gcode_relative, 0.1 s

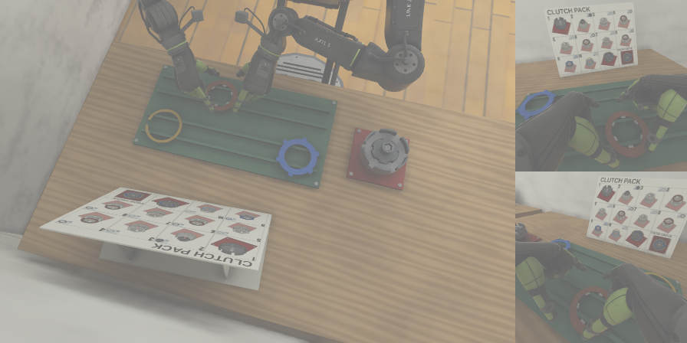R 423 -185 51, -9 53 -84, 98 18 1, 69, tips 15 -10 124, 15 103 125, 6 44 74, -10 40 66, -21 39 60. L 413 -118 55, 9 -52 -85, -99 -16 -1, 69, tips 15 11 124, 15 -104 124, 6 -44 74, -10 -40 66, -22 -39 60. Base. Camera 873 87 881, -29 -11 -95, -25 97 -3

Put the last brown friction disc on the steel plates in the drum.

T1 G91 G1 X-1.1 Y-7.6 Z-3.6 A0.2 B0.0 C-0.1 S68.7
T2 G91 G1 X-1.0 Y-8.2 Z-2.8 A0.0 B0.0 C0.0 S69.1
